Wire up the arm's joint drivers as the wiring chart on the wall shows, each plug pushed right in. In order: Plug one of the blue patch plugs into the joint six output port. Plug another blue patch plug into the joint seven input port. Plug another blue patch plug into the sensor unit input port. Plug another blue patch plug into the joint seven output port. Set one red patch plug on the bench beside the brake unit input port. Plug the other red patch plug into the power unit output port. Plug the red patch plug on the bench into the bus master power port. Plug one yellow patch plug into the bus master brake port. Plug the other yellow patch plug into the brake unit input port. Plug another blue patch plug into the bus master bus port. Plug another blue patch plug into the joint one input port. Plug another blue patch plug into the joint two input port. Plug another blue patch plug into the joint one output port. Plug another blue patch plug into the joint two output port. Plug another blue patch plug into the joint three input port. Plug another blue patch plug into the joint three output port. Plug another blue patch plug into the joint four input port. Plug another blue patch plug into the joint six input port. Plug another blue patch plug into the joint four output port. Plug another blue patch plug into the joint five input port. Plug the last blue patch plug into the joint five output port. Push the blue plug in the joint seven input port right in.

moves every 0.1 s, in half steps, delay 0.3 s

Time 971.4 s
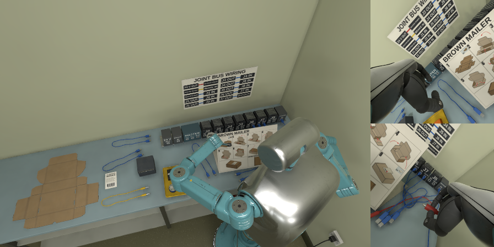C551 R678827462492600504482495598002t518534606i519558608m506545563e683777366 L530801448501600500514500401016t517475606i517431608m506456575e486744367

R478412573508518506500
R480412574508518506500
R480412574509518504500
R477410574509518504500
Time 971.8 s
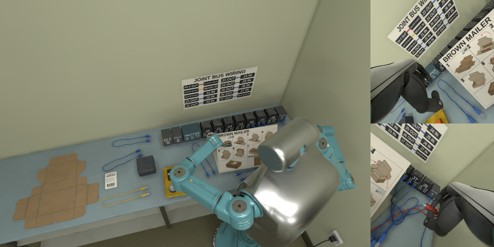C551 R674812475489599509493490599002t518534606i519558608m506545563e685780376 L530801448501600500514500401016t517475606i517431608m506456575e486744367

R477412574509518504500
R477412574509518504500
R477412574510518503500
R477412574510518503500
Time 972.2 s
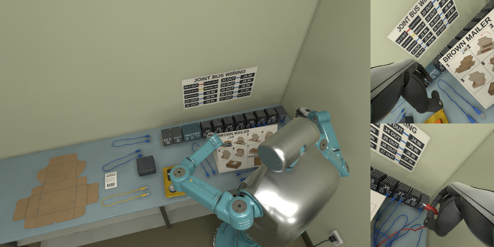C551 R670793492487598517507484598002t518534606i519558608m506545563e688781395 L530801448501600500514500401016t517475606i517431608m506456575e486744367

R478412573510518503500i501494497
R478414573510516503500t501505498i501495497
R480422567509514501500i501494497
R482432556507514500500t501507497i501493496
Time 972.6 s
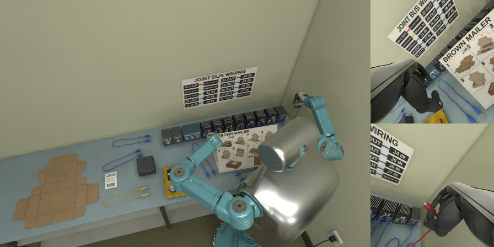C551 R665774508487596526521477595002t518534606i519558608m506545563e689776418 L530801448500600500514500401016t517475606i517431608m506456575e486744367

R487450540507510500500t501508496i501492495
R492468526504506501500t501509496i502491495
R496484512t501510495i502490494
R499494504503500500500t500507497i501493496
